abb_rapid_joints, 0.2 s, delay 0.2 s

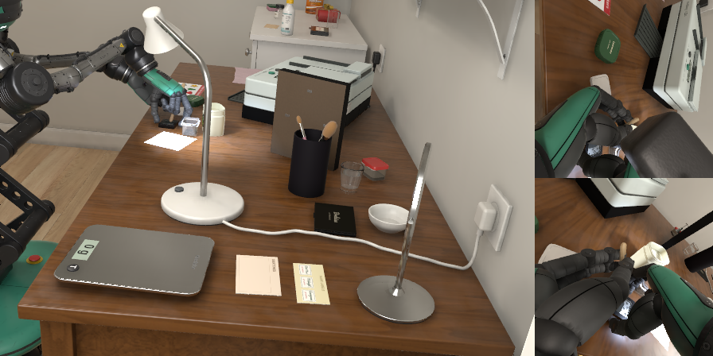R joints 43 0 -61 88 -5 -91 63, 486 92 15, 0 -4 -100, 100 -7 1, 51, tips 15 14 124, 24 80 125, 6 80 125, -10 40 67, -22 40 60. L joints -12 5 -13 124 -21 -42 149, 503 146 76, 88 -47 -3, -31 -65 70, 0, tips 15 -41 124, 24 -51 125, 6 -54 125, -11 -43 56, -22 -42 51. Torso joints 220. Base. Camera 737 -1382 529, 1 91 -41, 100 3 9
T_ROB_R: MoveAbsJ [43.0,-0.4,-61.3,88.3,-5.0,-91.2,63.2], vmax, fine, tool0;
T_ROB_R: g_MoveTo 50.9;
T_ROB_R: Set_thumb [15.0,14.0,124.3];
T_ROB_R: Set_index [24.2,79.8,125.3];
T_ROB_R: Set_middle [6.1,79.8,125.2];
T_ROB_R: Set_ring [-9.9,40.0,66.5];
T_ROB_R: Set_little [-21.7,39.6,59.5];
T_ROB_L: MoveAbsJ [-12.2,5.0,-13.2,124.0,-20.7,-41.6,149.3], vmax, fine, tool0;
T_ROB_L: g_MoveTo 0.0;
T_ROB_L: Set_thumb [14.8,-40.8,124.3];
T_ROB_L: Set_index [24.2,-51.2,125.0];
T_ROB_L: Set_middle [5.7,-53.6,124.7];
T_ROB_L: Set_ring [-10.5,-43.2,55.7];
T_ROB_L: Set_little [-22.0,-41.7,51.2];
Set_torso [219.7];
Set_base [0.0,0.0,0.0];

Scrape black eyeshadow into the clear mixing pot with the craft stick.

T_ROB_R: MoveAbsJ [43.0,-0.4,-61.4,87.7,-5.0,-90.8,63.2], vmax, fine, tool0;
T_ROB_R: g_MoveTo 30.6;
T_ROB_R: Set_thumb [15.0,18.9,124.3];
T_ROB_R: Set_index [24.2,74.8,125.3];
T_ROB_R: Set_middle [6.0,73.8,125.2];
T_ROB_R: Set_ring [-9.9,40.0,66.9];
T_ROB_R: Set_little [-21.5,39.6,59.6];
T_ROB_L: MoveAbsJ [-12.1,5.0,-13.1,123.9,-20.6,-41.6,149.3], vmax, fine, tool0;
T_ROB_L: g_MoveTo 0.6;
T_ROB_L: Set_thumb [18.4,-61.0,116.2];
T_ROB_L: Set_index [20.4,-38.8,119.3];
T_ROB_L: Set_middle [5.1,-44.6,119.7];
T_ROB_L: Set_ring [-10.3,-42.7,55.8];
T_ROB_L: Set_little [-21.4,-41.2,51.6];
